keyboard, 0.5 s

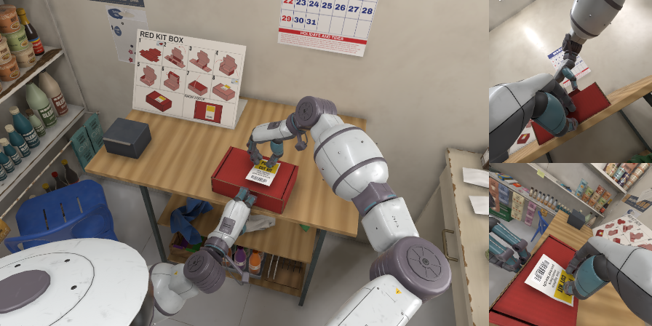R 73 808 786, -5 100 2, -91 -5 42, 18, tips 22 39 153, 30 78 155, 6 77 154. L 26 868 656, 31 53 79, -20 85 -49, 16, tips 21 -39 153, 30 -76 155, 6 -76 154. Base. Camera 1720, 1 72 69, 100 -2 0

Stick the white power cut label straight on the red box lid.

R> z4 L> d1 w1 x1
